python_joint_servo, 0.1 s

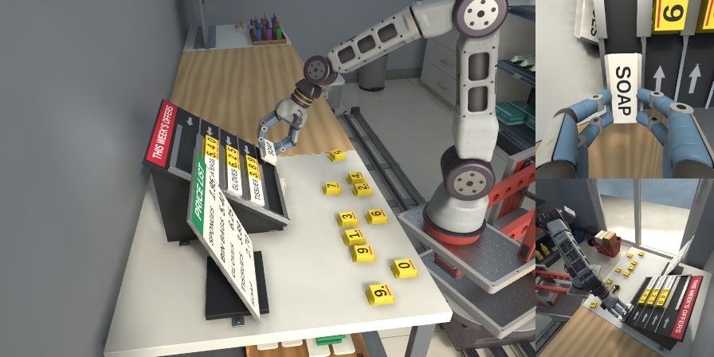R joints 43 4 117 25 28 -39, 752 -336 77, 53 -22 -82, 75 -31 58, 31, tips 18 -24 146, 18 23 146, -18 23 146, -18 -23 146. Torso joints 158. Base. Camera 1222 575 629, -38 -75 -55, -88 47 -4
arm.servo_j([0.750, 0.067, 2.036, 0.441, 0.496, -0.688])
arm.gripper.move(0.031)
arm.move_thumb(0.018, -0.024, 0.146)
arm.move_index(0.018, 0.023, 0.146)
arm.move_middle(-0.018, 0.023, 0.146)
arm.move_ring(-0.018, -0.023, 0.146)
torso.move(0.158)
base.move(0.000, 0.000, 0.000)

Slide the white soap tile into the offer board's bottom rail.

arm.servo_j([0.748, 0.094, 2.031, 0.464, 0.481, -0.712])
arm.gripper.move(0.017)
arm.move_thumb(0.018, -0.014, 0.143)
arm.move_index(0.018, 0.009, 0.142)
arm.move_middle(-0.018, 0.009, 0.141)
arm.move_ring(-0.018, -0.008, 0.141)
